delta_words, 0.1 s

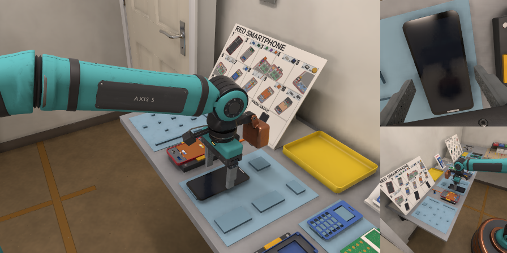R 75 557 591, 0 100 0, -51 0 86, 84. Camera 594, 0 57 82, 100 0 0

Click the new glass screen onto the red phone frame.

R down 4 away 1 tipaway 0
